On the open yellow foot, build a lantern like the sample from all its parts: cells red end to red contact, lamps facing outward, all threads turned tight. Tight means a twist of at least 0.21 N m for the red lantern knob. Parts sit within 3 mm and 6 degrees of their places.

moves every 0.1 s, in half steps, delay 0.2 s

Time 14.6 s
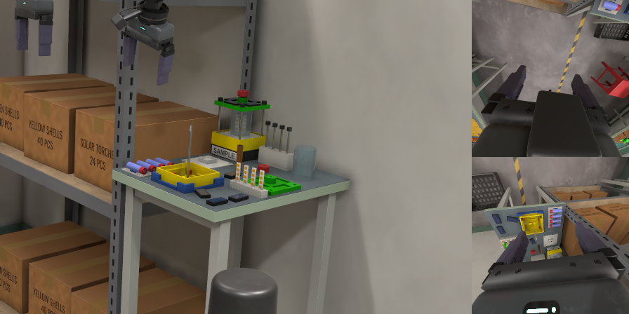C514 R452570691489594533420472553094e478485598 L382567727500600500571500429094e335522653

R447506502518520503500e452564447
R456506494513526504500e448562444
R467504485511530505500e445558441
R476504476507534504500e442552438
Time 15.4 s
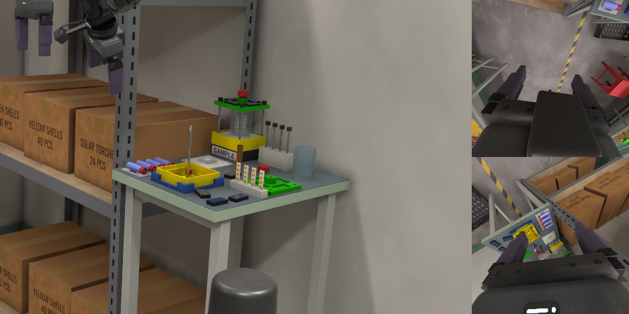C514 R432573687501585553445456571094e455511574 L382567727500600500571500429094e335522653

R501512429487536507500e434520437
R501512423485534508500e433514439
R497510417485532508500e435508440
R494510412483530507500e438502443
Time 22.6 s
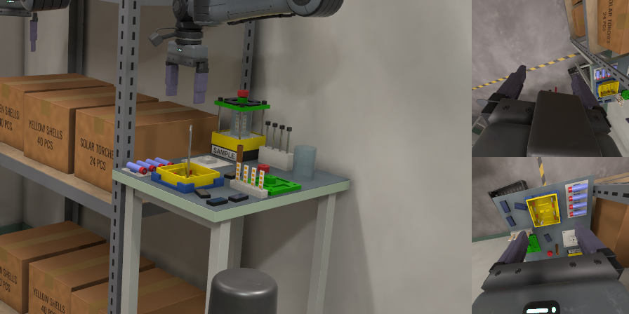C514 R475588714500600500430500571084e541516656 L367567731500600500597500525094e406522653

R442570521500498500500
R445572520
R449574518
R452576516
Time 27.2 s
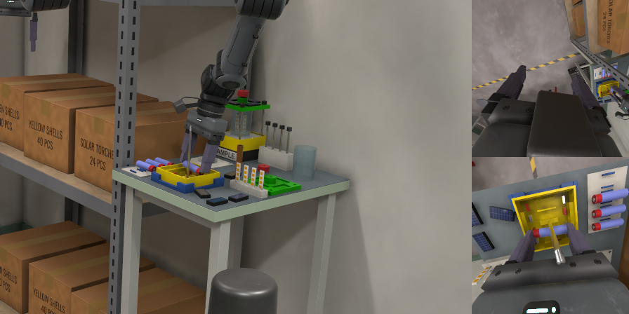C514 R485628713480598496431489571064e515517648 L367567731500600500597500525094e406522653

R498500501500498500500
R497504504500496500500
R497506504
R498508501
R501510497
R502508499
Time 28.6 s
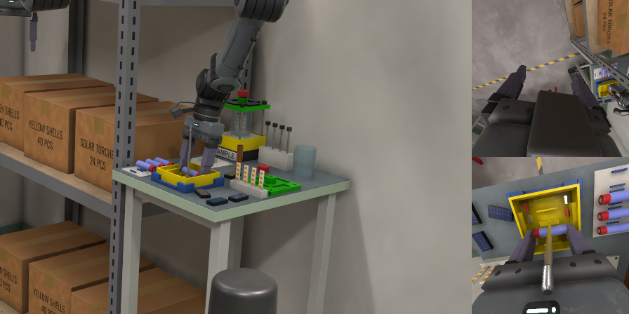C514 R484631713486598489429498570064e515519653 L367567731500600500597500525094e406522653

R500502500500500500510
R498500501
hold
R498498501
R500494500500500500497
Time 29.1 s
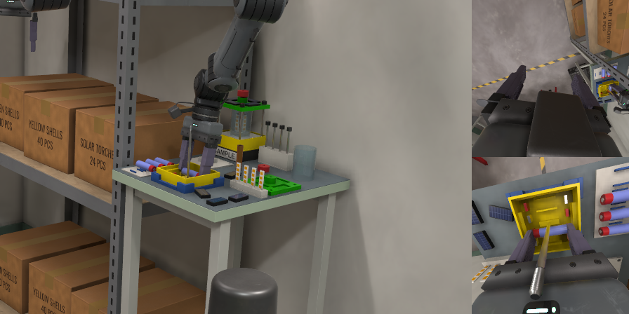C514 R484632713488598488429500570064e515520654 L367567731500600500597500525094e406522653

R500490500
R500488500500500500496
R499488498
R500490500
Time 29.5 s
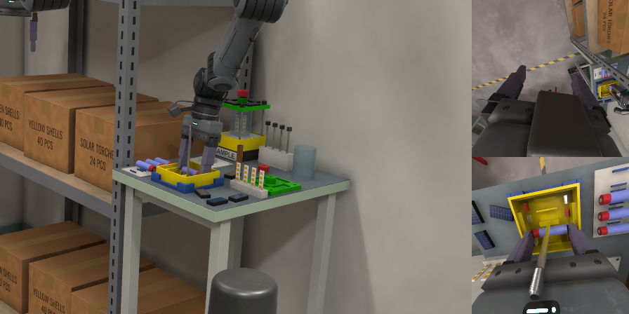C514 R484631713488599488429500570069e515519654 L367567731500600500597500525094e406522653

hold
hold
R500502500500500500481
hold
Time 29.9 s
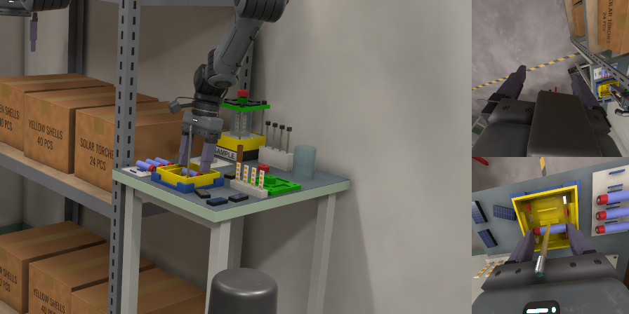C514 R484629713488599488429500570065e515519652 L367567731500600500597500525094e406522653

hold
hold
R500502500
R500512500
R500520500
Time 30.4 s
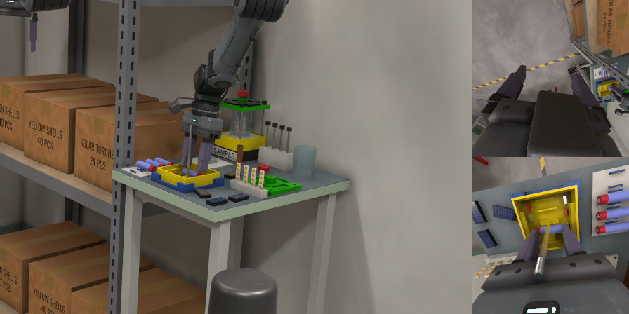C514 R484629713488599488429500570046e515519653 L367567731500600500597500525094e406522653

R500520500
R499520498
hold
hold
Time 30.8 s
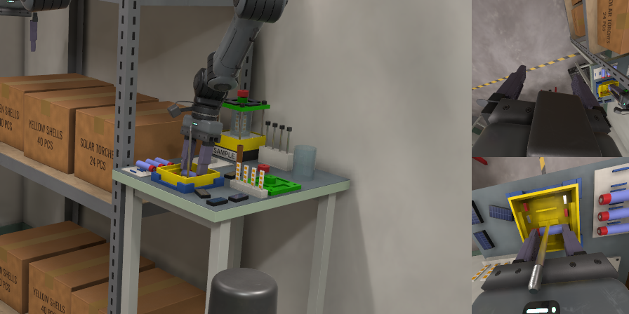C514 R484631713488598488429500570046e514519655 L367567731500600500597500525094e406522653

hold
R506484504
R510454511502500499532
R510426520
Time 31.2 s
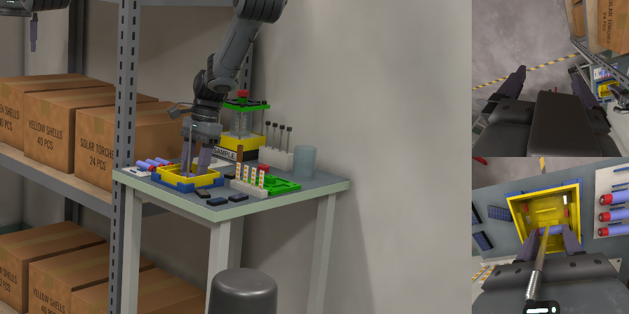C514 R484632713488598487429500570046e514520655 L367568731500600500597500525094e406522653

R503414525503500496500
R489412532505500496500
R472422538505500496500
R451454546505500493500
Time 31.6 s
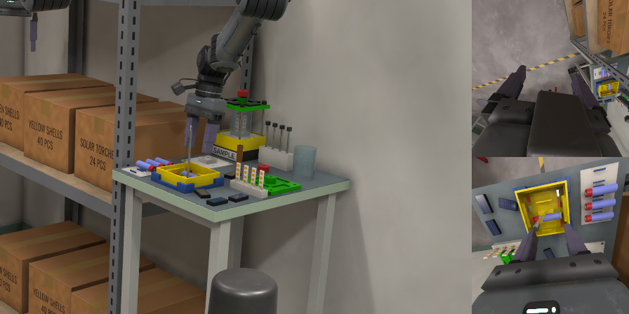C514 R485615718489599490429500570062e516518649 L367567731500600500597500525094e406522653

R436486551507500492500
R437520553507500492500
R444548554506500495500e486518587
R455566550506500495500e474512584
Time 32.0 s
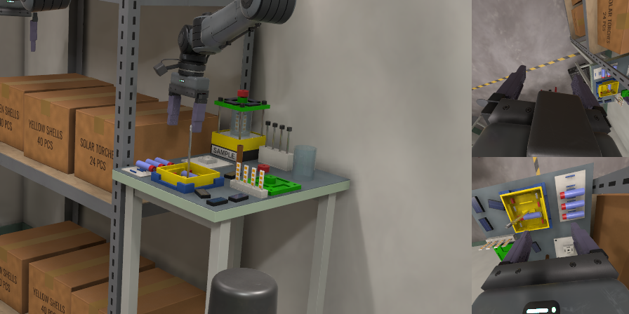C514 R474608728494600495429500570078e519520656 L367567731500600500597500525094e406522653

R469572542506500495500
R479562526505500497500
R490546511504500498500
R497526504
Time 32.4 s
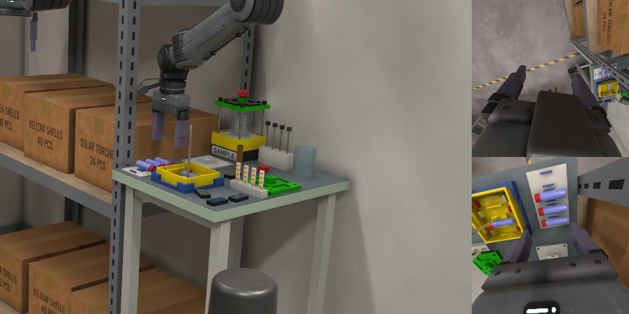C514 R465622739499600499429500570078e513523674 L367567731500600500597500525094e406522653

hold
hold
hold
R500516500
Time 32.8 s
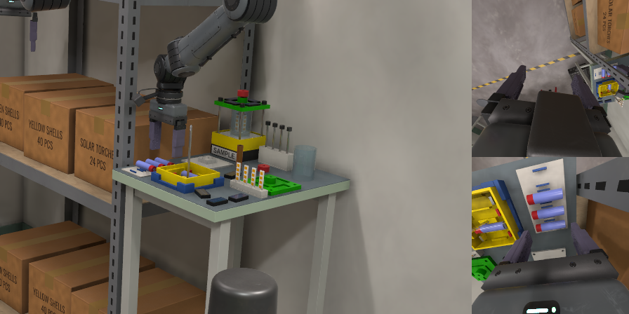C514 R465627740500600500429500570078e510523679 L367567731500600500597500525094e406522653

R501530502
R501530502
R501524502
R500514500
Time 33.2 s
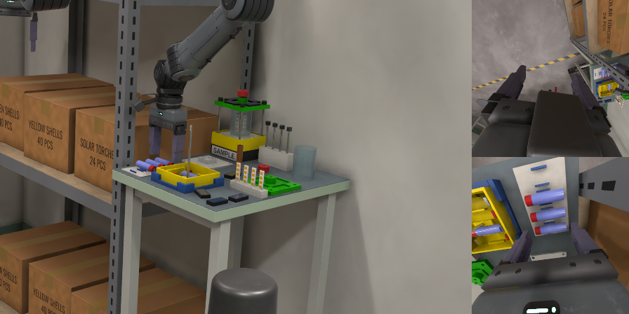C514 R465631740500600500429500570078e509523681 L367567731500600500597500525094e406522653

hold
hold
R500500500500500500477
hold
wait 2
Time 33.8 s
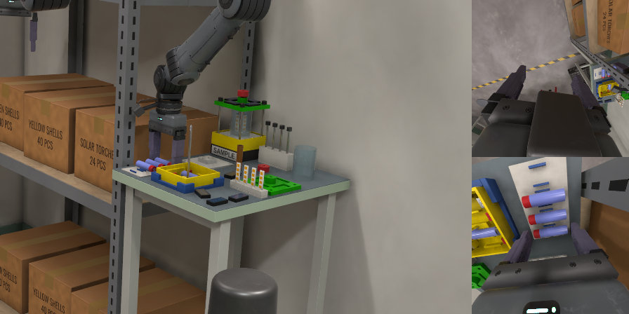C514 R465634740500600500429500570078e507522683 L367567731500600500597500525094e406522653

hold
hold
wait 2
R500472496
R499444489500498500500
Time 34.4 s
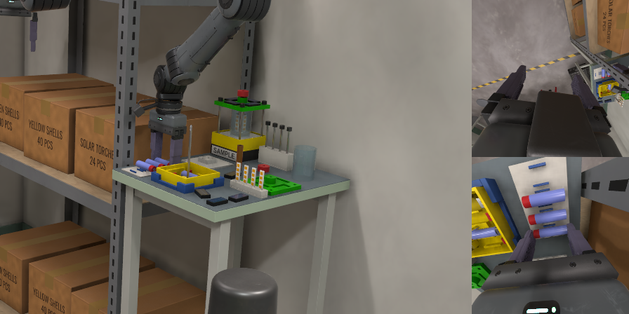C514 R465634740500600500429500570064e507522683 L367567731500600500597500525094e406522653

R499444474500486500500
R497456461498472501500
R496472460497448504500
R497482461497424504500
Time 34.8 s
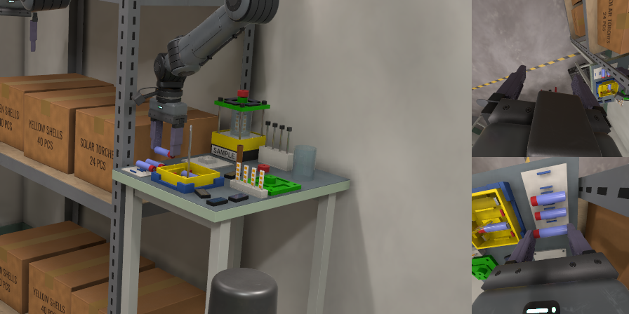C514 R464625737499600500426499567064e512523676 L367567731500600500597500525094e406522653

R501488466495414504500e546500507
R501494466495412504500
R505496469495412503500
R505496469492414502500
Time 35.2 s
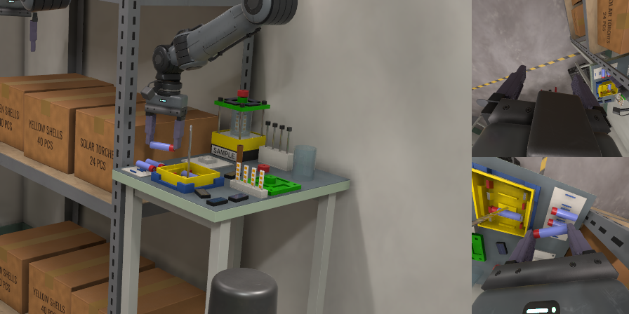C514 R464620729497600497402498521064e522523673 L367567731500600500597500525094e406522653

R507498472492414502500
R509500473494412501500
R513502472493412499500
R512504474495412498500
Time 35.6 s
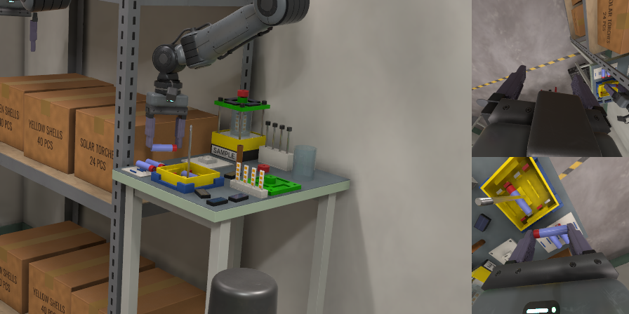C514 R465619722499600492411496455064e527522678 L367567731500600500597500525094e406522653

R513504476495414498500
R516504477494414496500
R518506478496412495500
R519508480497412495500
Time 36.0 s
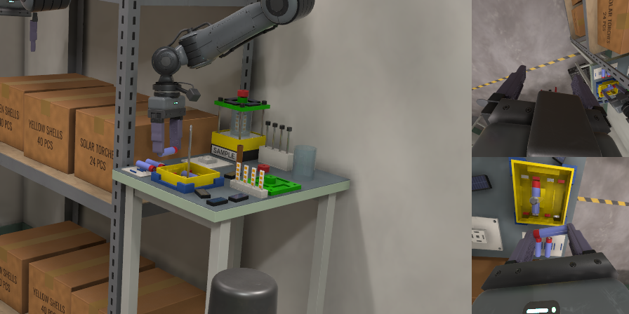C514 R468620716507599490459494409064e531521687 L367567731500600500597500525094e406522653

R522510481497414495500
R520510482497414495500
R521512483499420494500
R522516485500430496500
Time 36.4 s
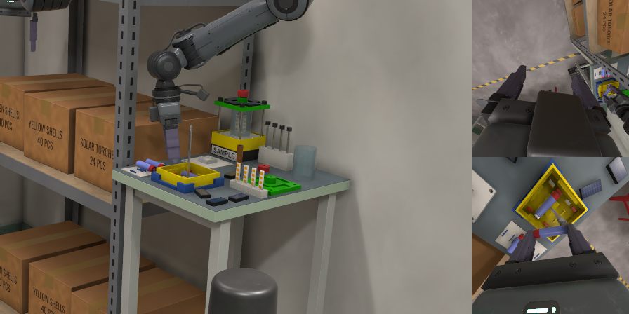C514 R472622711517599496526492404064e533519698 L367567731500600500597500525094e406522653

R523524489498458496500
R522528491499486498500
R510518493
hold
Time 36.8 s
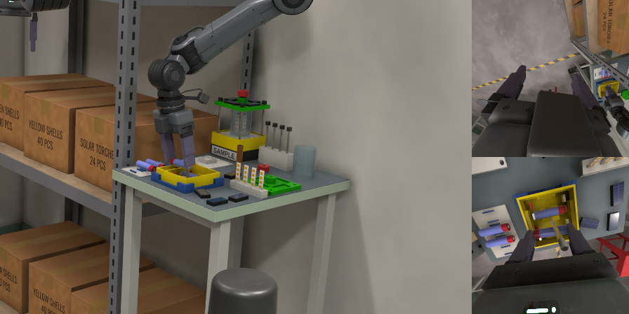C514 R477626708521598505569489428064e533516707 L367567731500600500597500525094e406522653

R498500501500500500500
hold
R500500500
R502504499500498500500
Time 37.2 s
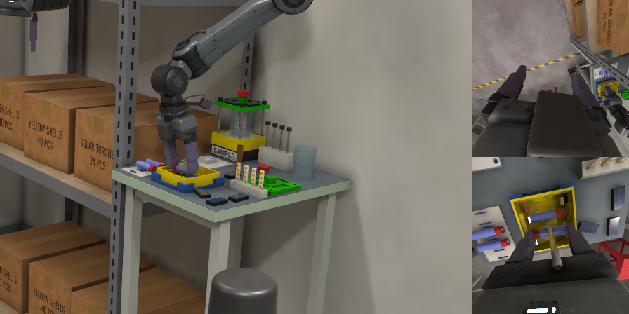C514 R479628707520598505569489429064e533516707 L367567731500600500597500525094e406522653

R502508499
R500510500
R498510501
R499506503
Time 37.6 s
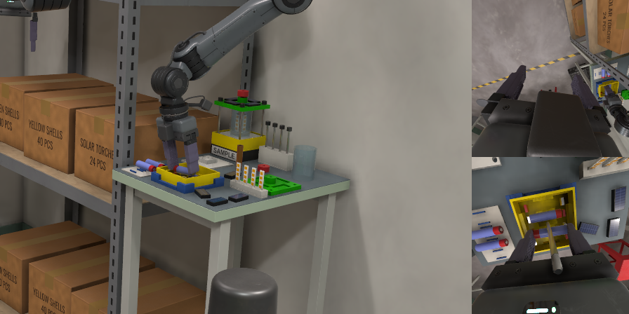C514 R479629707520598505570489430064e532516707 L367567731500600500597500525094e406522653

R497504504
R497504504504500505500
R498504501510500511500
R502506499511500510500
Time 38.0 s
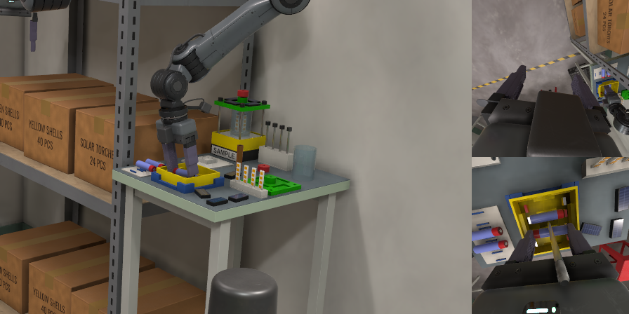C514 R478631708520598505570489429064e531517707 L367567731500600500597500525094e406522653

R504508498508500507500
R501506497504500505500
hold
hold
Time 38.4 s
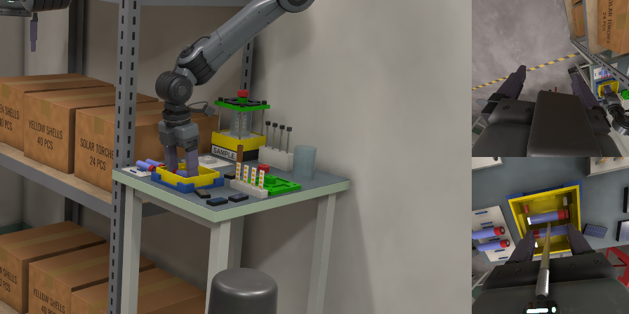C514 R478632708514598512571499429064e534515709 L367567731500600500597500525094e406522653

R501502497500500500510
R501500497
hold
R501498497
R501494497
R500490500498500501496
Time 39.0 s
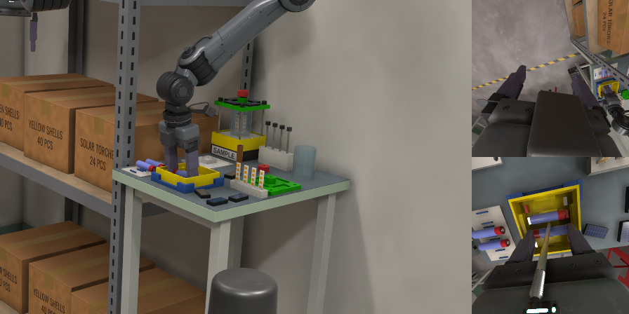C514 R478632708513598513571500429066e534515709 L367567731500600500597500525094e406522653

R500486500
R500486500500500500500
hold
R500496500
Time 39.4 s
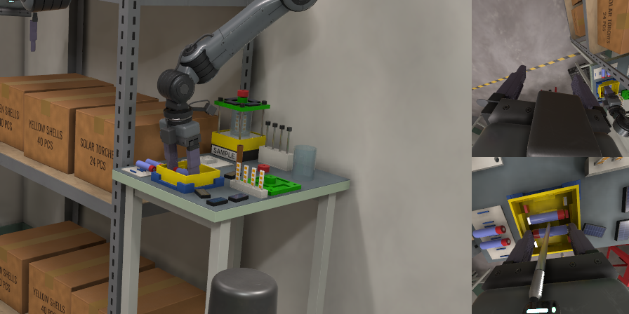C514 R479630707513598512571500429069e536515709 L367567731500600500597500525094e406522653

R500498500500500500481
hold
hold
hold
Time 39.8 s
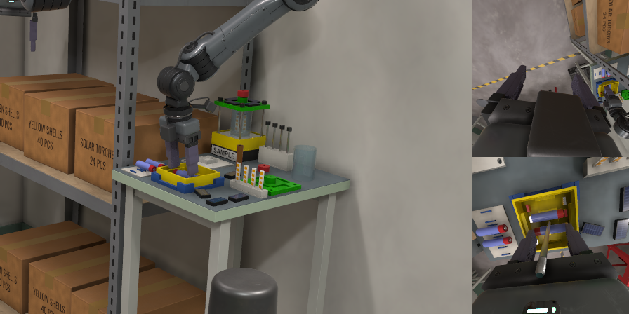C514 R479629707513598513571500429051e537514709 L367567731500600500597500525094e406522653

R500502500
R500512500
R500522500
R500520500
R500518500
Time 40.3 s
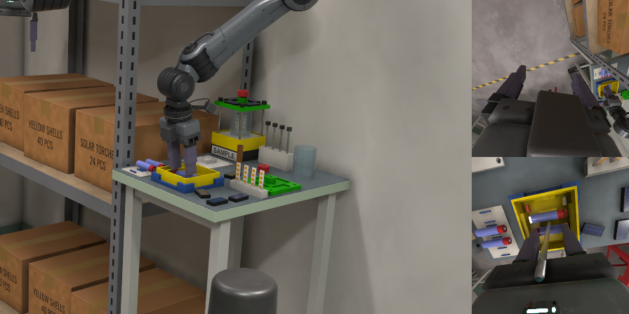C514 R479630707513598512571500429046e536515709 L367567731500600500597500525094e406522653

hold
R503510501
hold
R503510501500500500500
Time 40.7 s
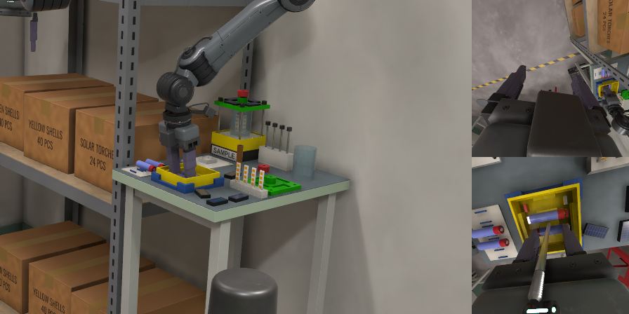C514 R478632707513598513571500429046e534515709 L367567731500600500597500525094e406522653

hold
R501504502
R496482497
R489452492498500501532e521490507
R482426491
R475414499499500503500
R468414511495500504500
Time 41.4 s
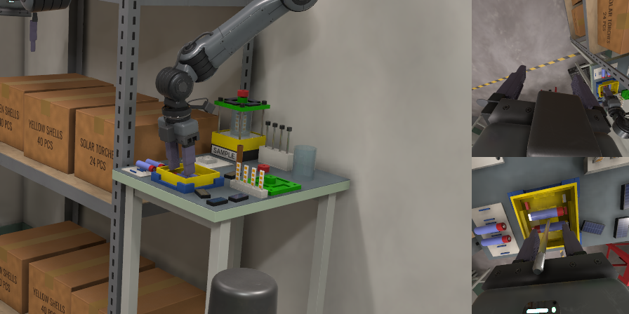C514 R477627706513598512571500429046e537514710 L367567731500600500597500525094e406522653

R465424533494500505500
R461454557494500505500
R456488570493500508500
R450522571493500508500
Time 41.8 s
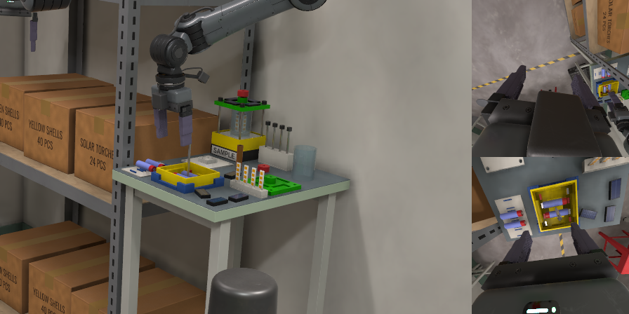C514 R471609709509599509571500429078e542514707 L367567731500600500597500525094e406522653

R450546562493500508500
R453564549493500508500
R460572537494500505500
R476562523495500504500
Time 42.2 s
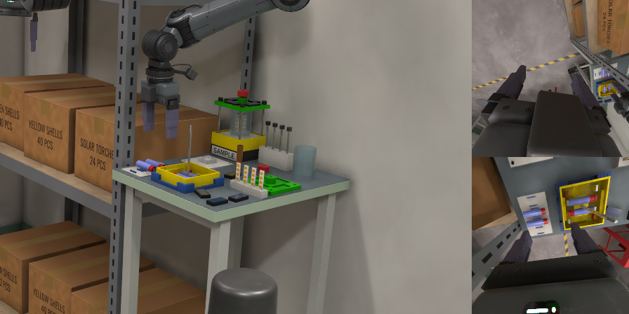C514 R460613724504600504571500429078e532515711 L367567731500600500597500525094e406522653

R487546511
R497526504501500502500
hold
R500500500
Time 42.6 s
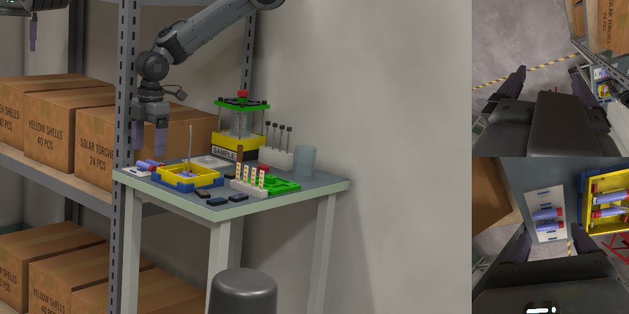C514 R454626729501600500571499429078e519515714 L367567731500600500597500525094e406522653

hold
R500502500
R500516500
R500530500
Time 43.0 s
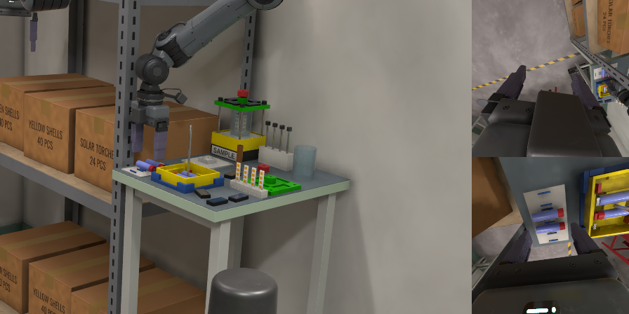C514 R454627730500600500571500429078e518515714 L367567731500600500597500525094e406522653

R500530500
R500524500
R500514500
hold
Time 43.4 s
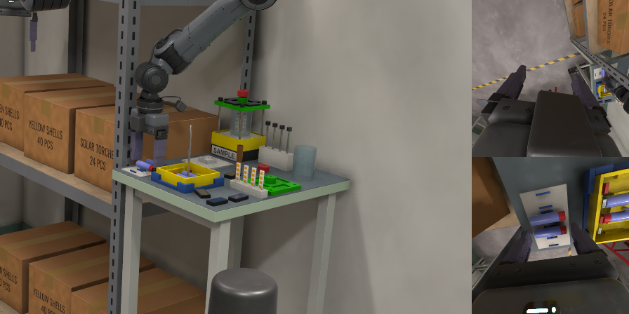C514 R454633730500600500571500429078e515516713 L367567731500600500597500525094e406522653

hold
R500500500500500500477
R500500500
hold
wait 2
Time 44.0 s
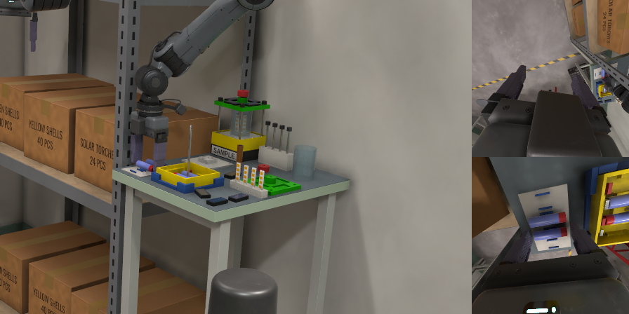C514 R454634729500600500571500429078e513516713 L367567731500600500597500525094e406522653

hold
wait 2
R502472499
R507446492497500499500
R525442473496500497500
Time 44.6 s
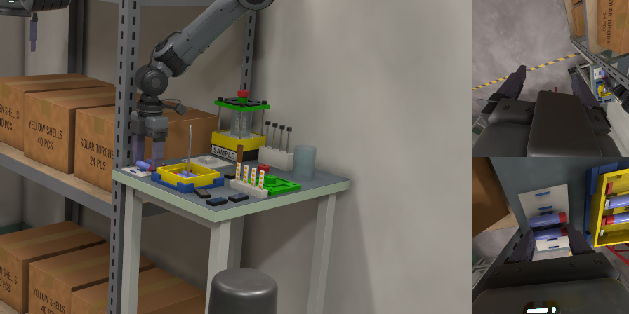C514 R454634730500600500571500429064e513516713 L367567731500600500597500525094e406522653

R538450450496500495500
R550470434496500495500
R557494426493500495500
R561514424493500495500
